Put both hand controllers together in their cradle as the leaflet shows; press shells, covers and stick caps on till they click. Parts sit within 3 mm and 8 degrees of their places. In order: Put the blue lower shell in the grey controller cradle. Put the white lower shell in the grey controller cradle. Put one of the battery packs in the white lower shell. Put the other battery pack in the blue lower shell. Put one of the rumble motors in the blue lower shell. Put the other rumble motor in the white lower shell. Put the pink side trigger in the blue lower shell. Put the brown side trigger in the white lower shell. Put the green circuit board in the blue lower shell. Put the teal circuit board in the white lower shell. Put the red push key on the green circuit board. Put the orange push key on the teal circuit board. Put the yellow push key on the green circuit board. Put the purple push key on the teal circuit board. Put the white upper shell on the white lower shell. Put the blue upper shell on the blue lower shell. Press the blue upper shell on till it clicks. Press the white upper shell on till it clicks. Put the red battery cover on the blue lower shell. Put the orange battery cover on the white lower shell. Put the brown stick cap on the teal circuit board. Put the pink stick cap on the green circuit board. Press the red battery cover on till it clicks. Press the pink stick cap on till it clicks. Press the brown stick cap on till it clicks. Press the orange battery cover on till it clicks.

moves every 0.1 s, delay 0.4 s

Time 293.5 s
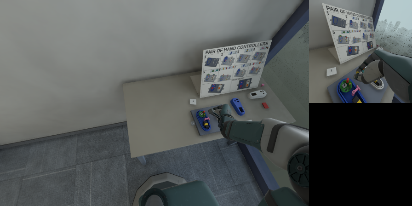C560 R575668335471586542578496562000t515535624i516555626m506544568e556548252 E577560

hold
R500500500
hold
R500503500
R501509500500501500500
R502511500501501501500
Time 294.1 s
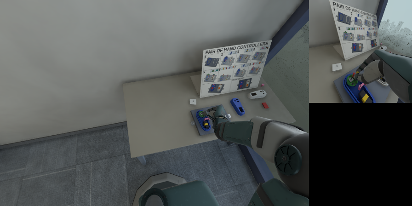C560 R573671335471586541577496563000t515535624i516555626m506544568e556550254 E577560

R501507500
R501504500500500500500
R500504500
R500503500
R499502500t502504499i500497499
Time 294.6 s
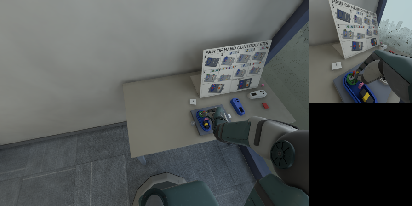C560 R573675335470586542578496563000t515535624i516555626m506544568e557553257 E577560

hold
hold
hold
Rt500502499i500498499
Rt499500500i500499500
